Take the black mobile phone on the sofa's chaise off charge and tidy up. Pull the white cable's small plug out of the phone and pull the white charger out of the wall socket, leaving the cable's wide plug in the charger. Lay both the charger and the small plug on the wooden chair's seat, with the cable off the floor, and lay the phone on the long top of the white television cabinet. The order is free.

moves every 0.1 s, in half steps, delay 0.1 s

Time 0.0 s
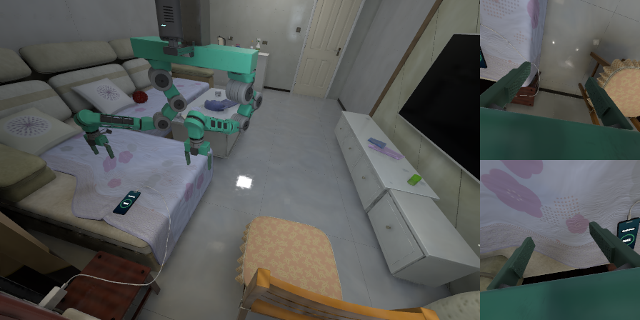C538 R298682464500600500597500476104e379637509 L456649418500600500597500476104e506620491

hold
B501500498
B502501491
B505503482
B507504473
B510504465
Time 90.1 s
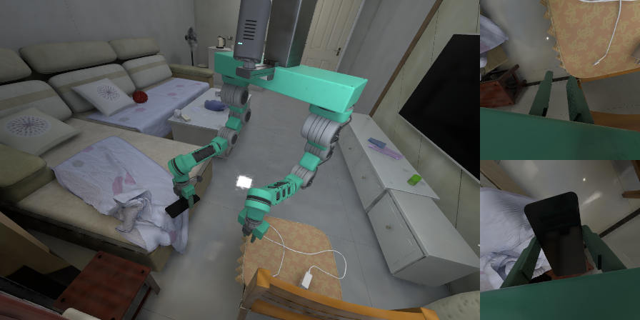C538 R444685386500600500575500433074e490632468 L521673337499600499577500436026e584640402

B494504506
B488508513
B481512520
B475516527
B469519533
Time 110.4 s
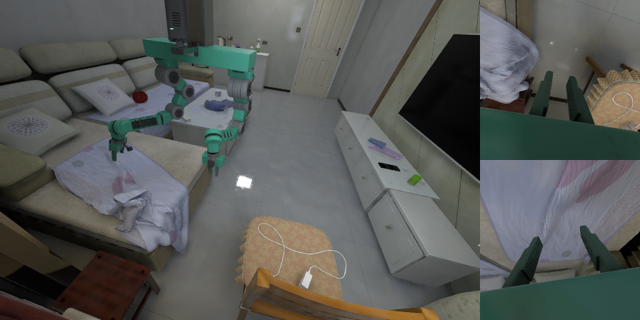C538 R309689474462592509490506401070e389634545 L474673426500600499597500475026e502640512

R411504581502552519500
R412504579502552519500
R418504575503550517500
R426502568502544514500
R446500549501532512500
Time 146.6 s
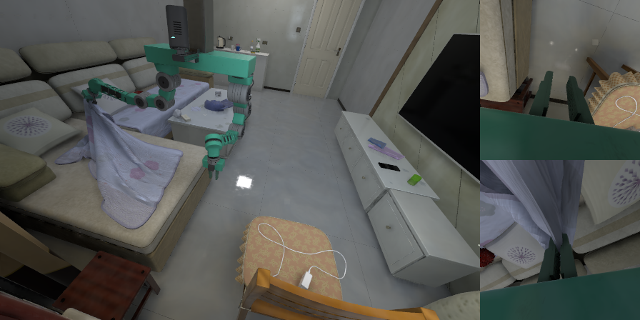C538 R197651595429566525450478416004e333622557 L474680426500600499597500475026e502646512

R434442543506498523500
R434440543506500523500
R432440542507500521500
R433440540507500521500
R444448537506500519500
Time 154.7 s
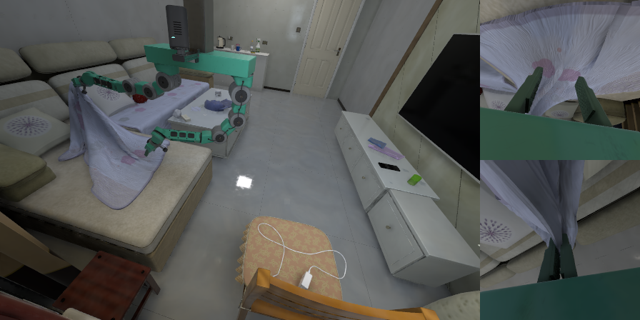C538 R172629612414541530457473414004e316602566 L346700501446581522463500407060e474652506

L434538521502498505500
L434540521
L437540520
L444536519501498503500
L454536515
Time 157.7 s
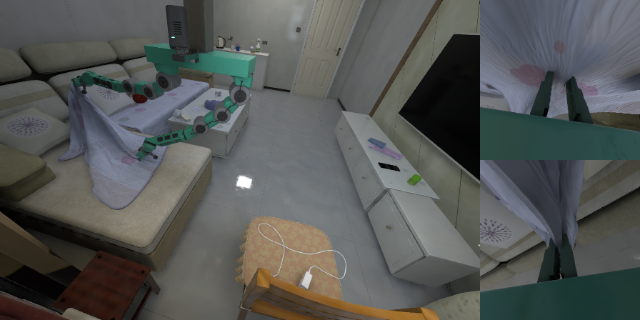C538 R172629612414541530457473414004e316602566 L321723509443579522464500407020e444636505

hold
hold
hold
hold
hold
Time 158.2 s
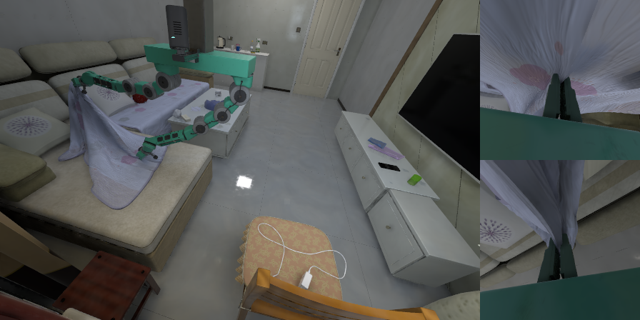C538 R172629612414541530457473414004e316602566 L321724509443579522464500407004e444636505

hold
R497492501501498503500 L496496503
R496482503 L495490502
R494468504500500504500 L492478503
R491448505501500507500 L487468505
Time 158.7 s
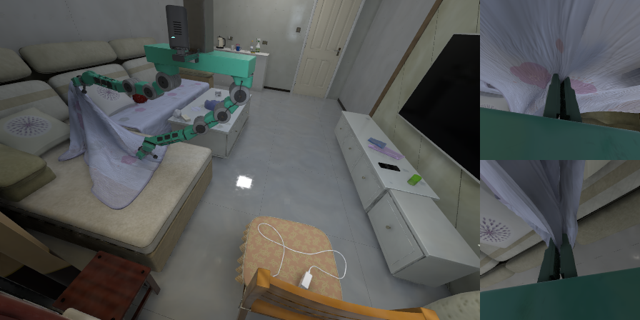C538 R171628612414541530458474413004e316602566 L321722509443579522464500407004e444636505

R491436505503500508500 L481458506
R490432506503500508500 L482458505
R490434506501500507500 L482458505
R490436506501500507500 L482456505
R491434505501500507500 L482456505e499500502
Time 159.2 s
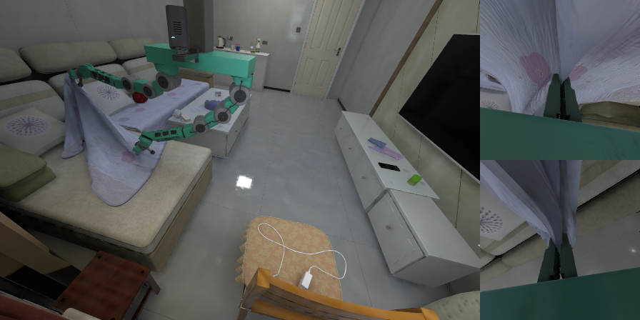C538 R170613613412536531459473413004e316598566 L317712510443579522464500407004e444636505

R491434505503500508500 L485458504
R493442505 L487462503
R494454504502498505500 L487468503
R495470502 L492482503
R497486501
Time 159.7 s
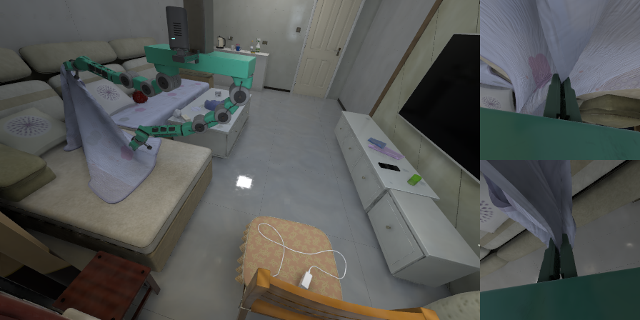C538 R168599614410532531460473413004e315592567 L314703511443579522464500407004e443635506

hold
hold
R497496501
hold
hold
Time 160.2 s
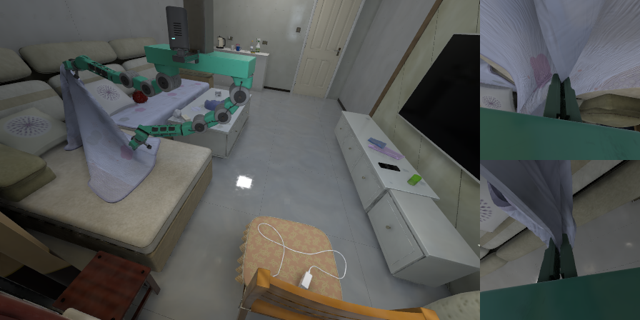C538 R168598614410531531460473412004e315591567 L314702511443579522464500407004e442634506

hold
hold
hold
hold
hold
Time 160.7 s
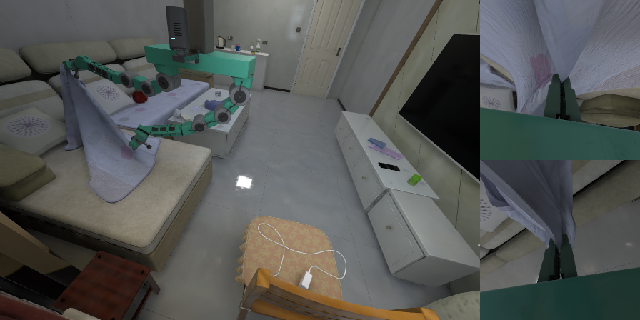C538 R168598614410531531460473412004e314591567 L314702511443579522464500407004e442634506

hold
hold
hold
hold
hold
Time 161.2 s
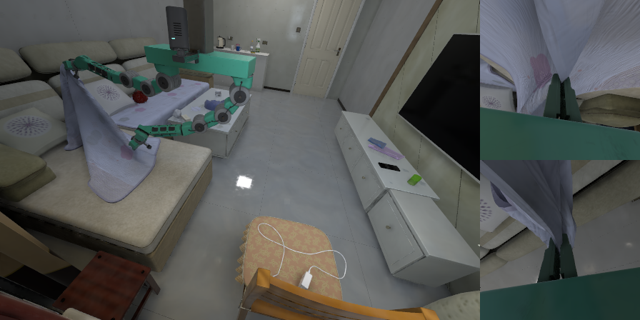C538 R168598614410531531460473412004e314591567 L314702511443579522464500407004e442634506

hold
hold
hold
hold
hold
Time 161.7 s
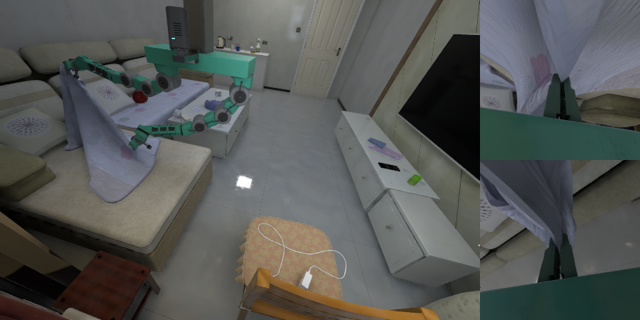C538 R168598614410531531460473412004e314591567 L314702511443579522464500407004e442634506

hold
hold
hold
hold
hold
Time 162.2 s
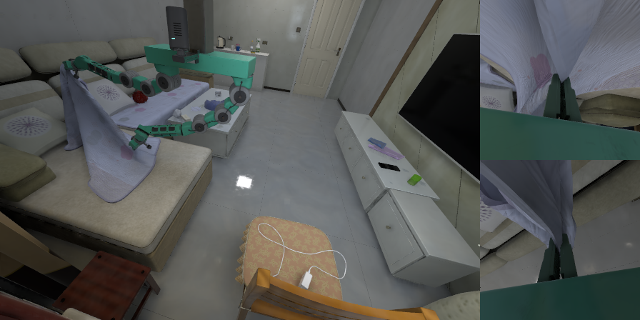C538 R168598614410531531460473412004e314591567 L314702511443579522464500407004e442634506

hold
hold
hold
hold
hold
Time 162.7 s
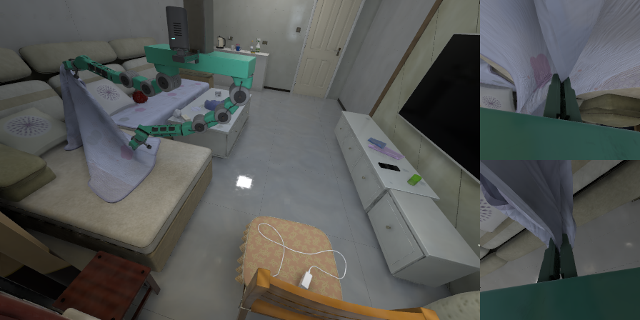C538 R168598614410531531460473412004e314591567 L314702511443579522464500407004e442634506

hold
hold
hold
hold
hold
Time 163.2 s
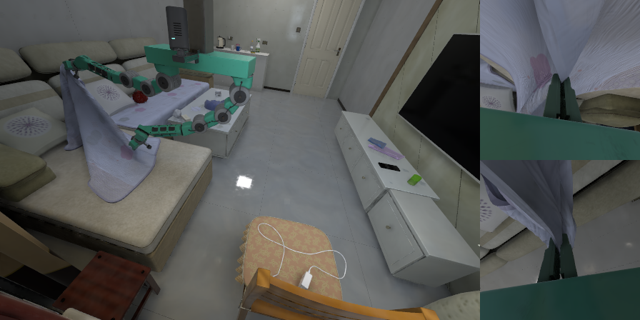C538 R168598614410531531460473412004e314591567 L314702511443579522464500407004e442634506

hold
hold
hold
hold
hold
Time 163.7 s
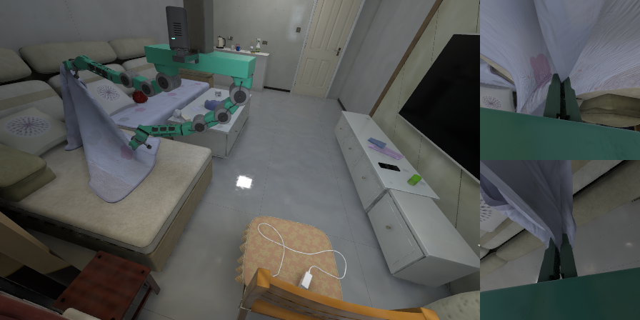C538 R168598614410531531460473412004e314591567 L314702511443579522464500407004e442634506

hold
hold
hold
hold
hold
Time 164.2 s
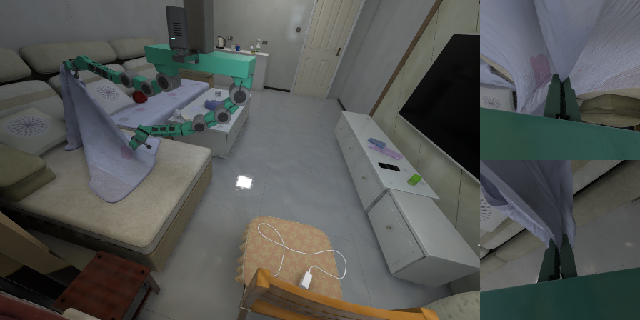C538 R168598614410531531460473412004e314591567 L314702511443579522464500407004e442634506

hold
hold
hold
hold
hold
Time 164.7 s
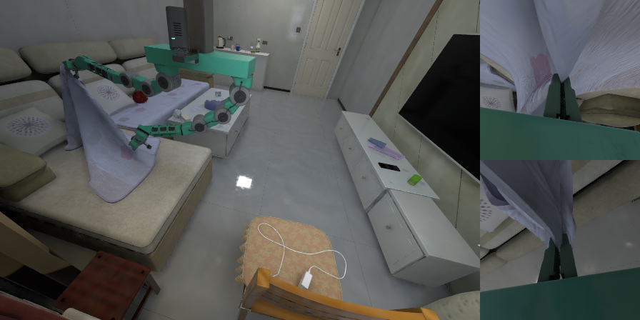C538 R168598614410531531460473412004e314591567 L314702511443579522464500407004e442634506

hold
hold
hold
hold
hold
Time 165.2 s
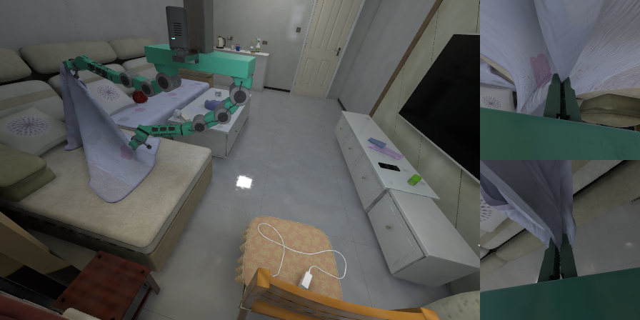C538 R168598614410531531460473412004e314591567 L314702511443579522464500407004e442634506

hold
hold
hold
hold
hold
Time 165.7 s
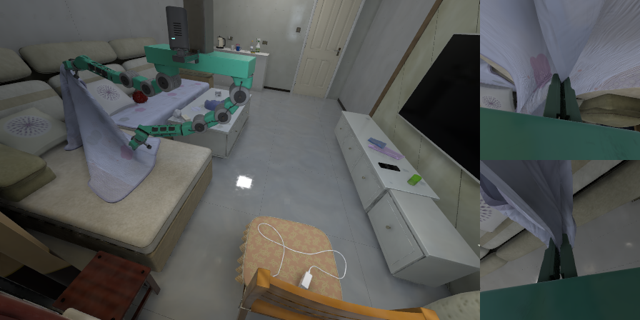C538 R168598614410531531460473412004e314591567 L314702511443579522464500407004e442634506

hold
hold
hold
hold
hold
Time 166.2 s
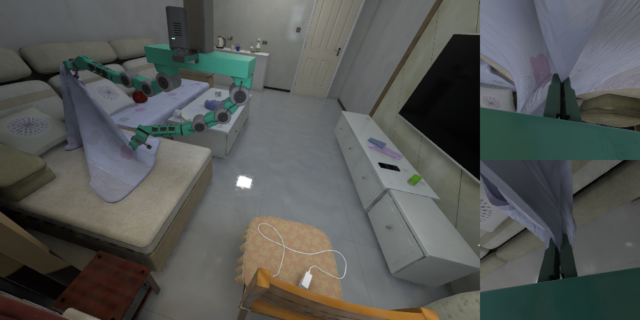C538 R168598614410531531460473412004e314591567 L314702511443579522464500407004e442634506

hold
hold
hold
R503508499 L500498500
R507524499 L508498497
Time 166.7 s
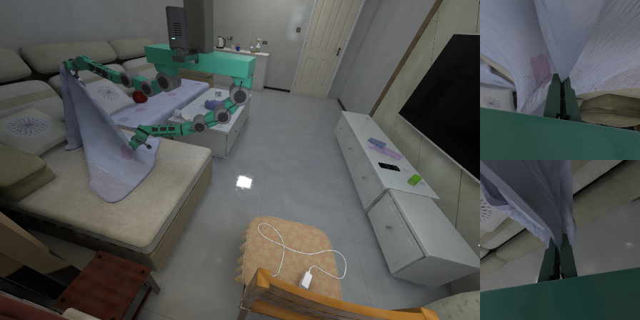C538 R168598614410531531460473412004e314591567 L314702511443579522464500407004e442634506

R515544496 L529496492499498497500
R521556495 L552496486498498495500
R527562491500500500500 L567494482498498495500
R532562489498500499500 L572492480496498494500
R539560484496500496500 L577492480497498492500
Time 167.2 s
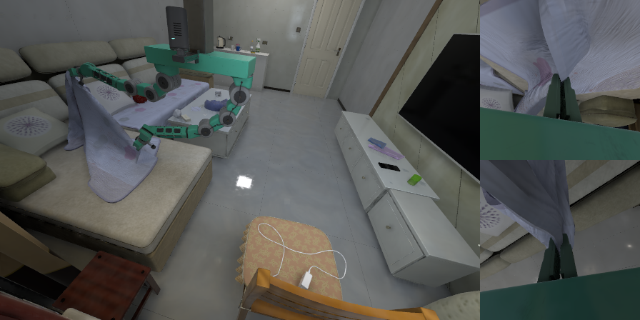C538 R174611613411532531460473413004e319603566 L325701508445581520466500406004e452641506

R546564483495500491500 L580490477497498492500
R551562478496500489500 L586492476497498492500
R554562476496498489500 L588492475498498490500
R554562476496498489500 L588494476498498490500
R555562478495500488500 L583494476497498492500
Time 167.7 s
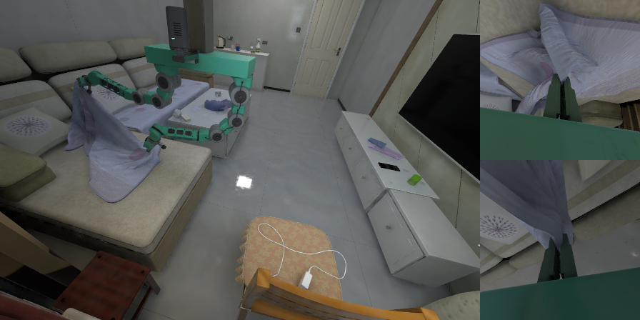C538 R187627608414540530458474413004e329619562 L346699502450585517467500406004e470650506

R555560478495500488500 L582494478497498492500
R556562477495500488500 L582496478496496489500
R557564475495500487500 L580498477496496489500
R557564475495500487500 L578498478498498490500
R556562477495500487500 L578498478498498490500
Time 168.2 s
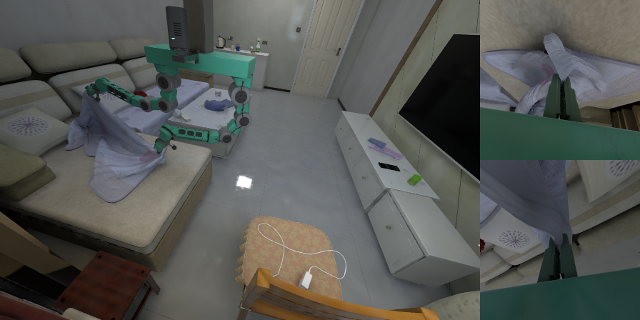C538 R201642602419551528455475415004e340629558 L367697496456589514469500405004e486653508

R554564476495500487500 L576500477496496489500
R557564475495498488500 L575500479496496489500
R557564475495500488500 L575502479498496490500
R559564476495500487500 L575504479498496490500
R557562475495500487500 L573508478498496490500
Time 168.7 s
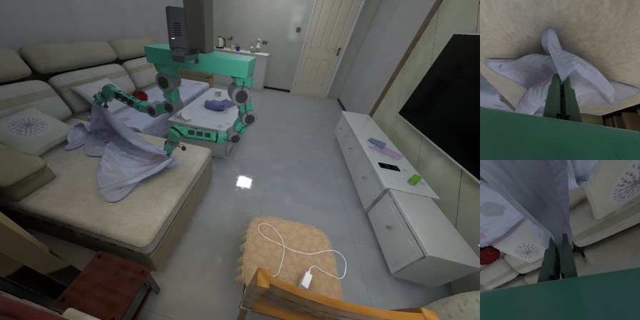C538 R216658596424560526452476415004e352637554 L387697491462592511472500404004e499654510

R556564477495500487500 L571506479498498490500
R556562477497500487500 L570508481497498492500
R559562476495500487500 L570510481495496491500
R561562477495500487500 L570512481496496489500
R558562477495500487500 L570512481498496490500
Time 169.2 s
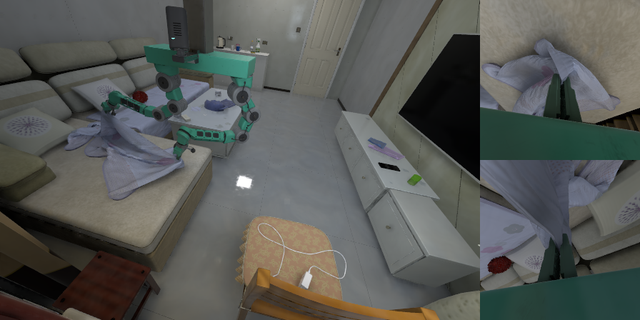C538 R231674589432569523450479416004e363642551 L405700486469595508474500403004e511653514

R556560477497500487500 L568514480498498490500
R559562476496500489500 L568516480498496490500
R559562476495502488500 L568518480498496490500
R561562477495502487500 L570520481496496489500
R559560476495500487500 L568522480496498489500
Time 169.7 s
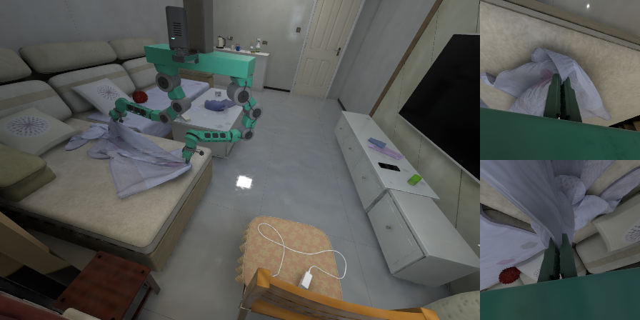C538 R245689583439577521448481417004e375646547 L421704481476597506476500403004e520651520

R559560476495500487500 L565522481498498490500
R561562477495500487500 L568524480498496490500
R561560477495500487500 L568526480496496489500
R562562475495502487500 L568528480496496489500
R562560475497502487500 L569530483498496490500
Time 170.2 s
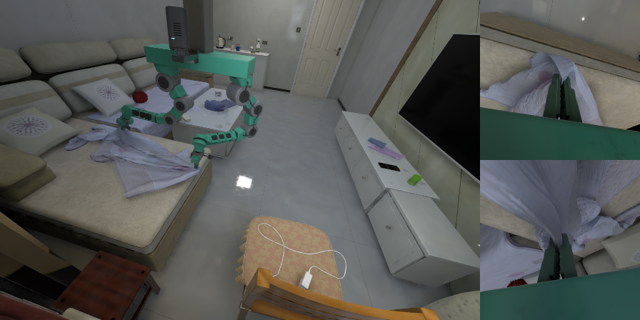C538 R260704577448584517446484417004e385647545 L438710476483598504478500402004e526649527

R562562475497500487500 L567530482498496490500
R562562475495500487500 L568532480496496489500
R558556477495500487500 L565532481496498489500
R546544483496500489500 L554526486498498490500
R535534488499502493500 L538518487
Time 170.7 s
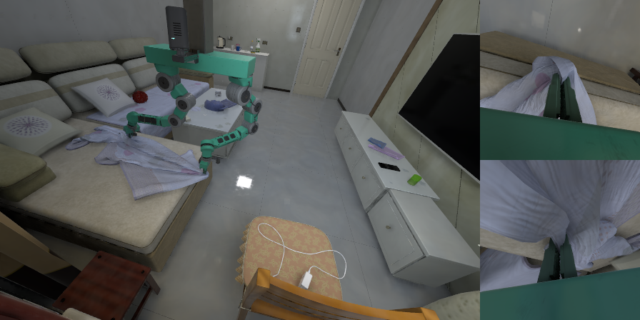C538 R275719571457589514445486418004e393648543 L453718472489599503480500402004e528647535

R520520492500502496500 L524510492498498495500
hold
hold
hold
hold
hold
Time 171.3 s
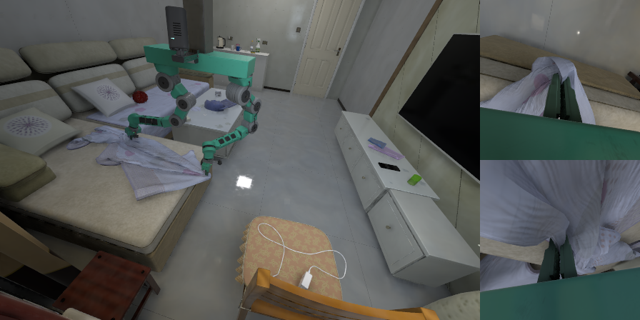C538 R277721570459590514444487418004e395648542 L456719472491600502481500402004e528646538

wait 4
L504510497
L496522498498500495500
L488534501497500492500
L481538502497500492500
L478542505499500493500
L475544505499500493500
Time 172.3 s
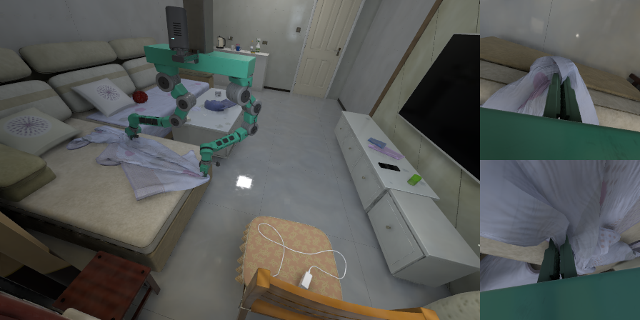C538 R277721570459590514444487418004e395648542 L453725472495600501481500402004e527648533

L472546506498498495500
L475542505498498495500
L479536505
L485526504499500497500
L495514502
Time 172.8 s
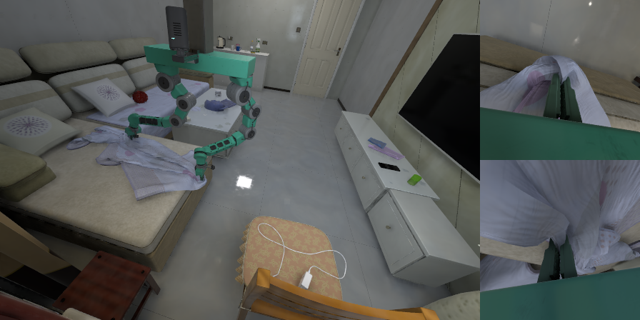C538 R277721570459590514444487418004e395648542 L446736474500600500481500402004e523652525

hold
hold
hold
L502502501
hold
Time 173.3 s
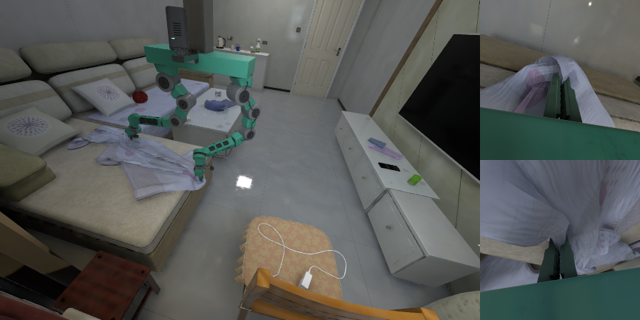C538 R277721570459590514444487418004e395648542 L445738474500600500481500402004e522653524

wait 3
R506508501501500498540 L503500499500500500540
R506508501501500498540 L503500499500500500540
R506508501499500497540 L504500500500500500540
R504506500499502497540 L504502500500500500540
R499502502500500500536 L502502501500500500540
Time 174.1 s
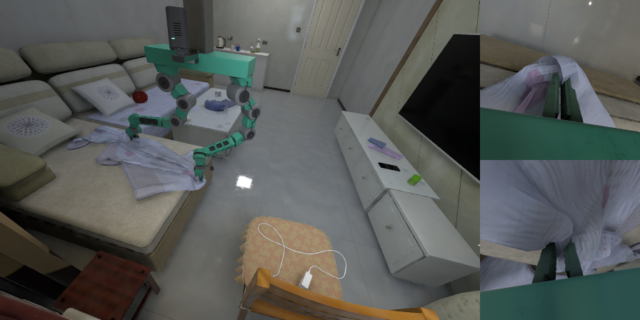C538 R278722570460590513444487418017e395648542 L445738474500600500481500402008e522653524

L498500499500500500539
hold
hold
hold
hold
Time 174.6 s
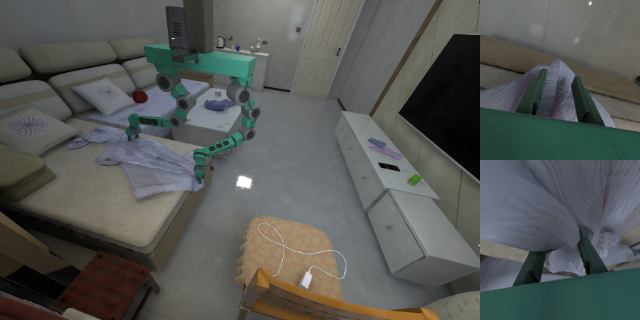C538 R278722570459590513444487418050e395648542 L445738474500600500481500402049e522653524

R502498501 L502496501
R503490499 L504484500
R504478500 L507466499
R507464499 L513448497
R507452499 L515432496
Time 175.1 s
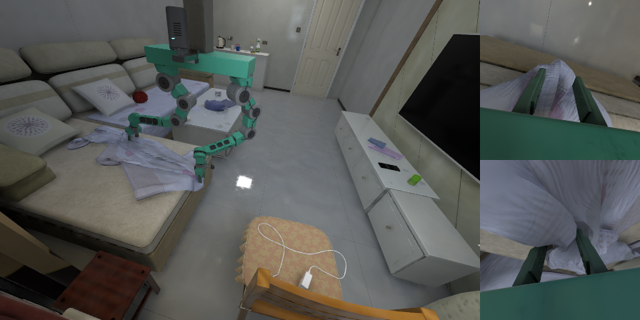C538 R279719570459590513444487418050e396648542 L446733474500600500481500402050e523652525

R508448497 L516428495
R509448495 L511428496
R509448495 L497428501501500503500
R512448495501496498500 L478428505503498508500
R515450492503492499500 L450432511504498515500
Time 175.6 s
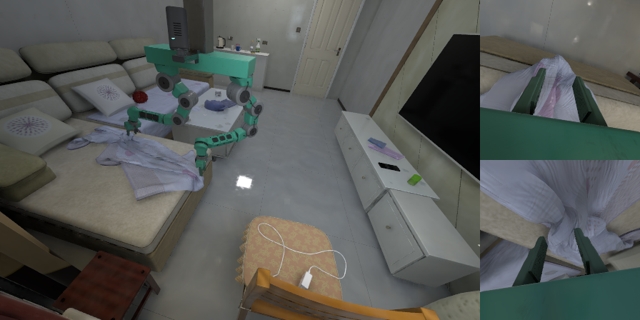C538 R281706569459590514444487418050e399645542 L448714473498600500481500402050e526648528

R520450487504484497500 L424436518503498521500
R529452483504474496500e525500495 L402442523505498527500e494498486
R536456478507464495500 L394450525506498528500
R542462474510458494500 L389454525506498528500
R540468473508456493500e521490497 L390454524505498527500e468520471
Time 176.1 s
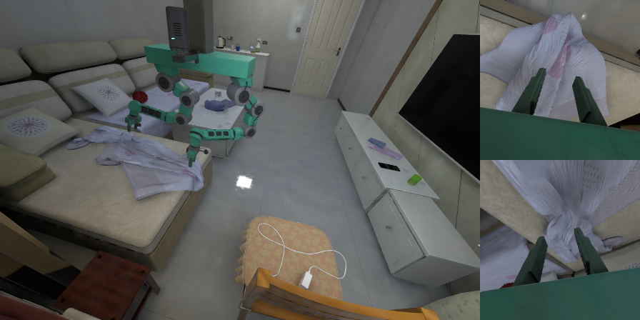C538 R288694565460591509463493407050e405643540 L426699479478597504483500401050e523648523

R537472476508460493500 L399456524505498527500
R530476479507466495500 L413462522504498524500
R522482487504476497500 L439472515503500517500
R515492492501486498500 L465484507502500510500
R506498496501494498500 L485492504502500505500
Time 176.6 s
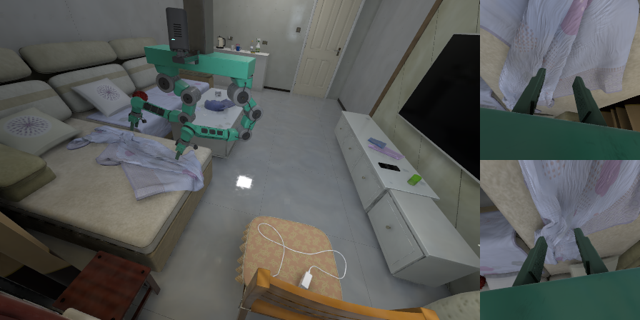C538 R296687559462592503492500400050e412641539 L405690484460591506484500401050e515651517

L496498500
hold
hold
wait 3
L503502499
hold
